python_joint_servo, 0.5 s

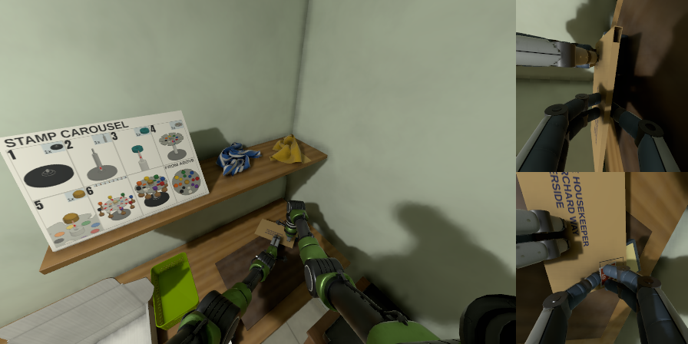R joints 4 36 50 9 -102 27, 681 -275 82, 31 -19 -93, 80 -49 36, 3, tips 0 -9 146, 12 10 146, -12 10 146. L joints -37 33 28 -10 -23 15, 674 -196 60, 84 -50 -20, -17 10 -98, 2, tips 0 11 146, 12 -8 146, -12 -8 146. Torso joints 773. Base. Camera 121 -13 945, 80 -10 -58, -13 -99 0
right.servo_j([0.078, 0.622, 0.870, 0.152, -1.781, 0.479])
right.gripper.move(0.003)
right.move_thumb(0.000, -0.009, 0.146)
right.move_index(0.012, 0.010, 0.146)
right.move_middle(-0.012, 0.010, 0.146)
left.servo_j([-0.646, 0.580, 0.493, -0.182, -0.410, 0.256])
left.gripper.move(0.002)
left.move_thumb(0.000, 0.011, 0.146)
left.move_index(0.012, -0.008, 0.146)
left.move_middle(-0.012, -0.008, 0.146)
torso.move(0.773)
base.move(0.000, 0.000, 0.000)

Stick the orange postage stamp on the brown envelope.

right.servo_j([0.087, 0.670, 0.782, 0.172, -1.792, 0.468])
right.gripper.move(0.000)
right.move_thumb(0.000, 0.002, 0.141)
right.move_index(0.012, 0.008, 0.146)
right.move_middle(-0.012, 0.002, 0.144)
left.servo_j([-0.645, 0.584, 0.487, -0.181, -0.411, 0.255])
left.gripper.move(0.000)
left.move_thumb(0.000, -0.008, 0.136)
left.move_index(0.012, 0.005, 0.140)
left.move_middle(-0.012, 0.006, 0.140)
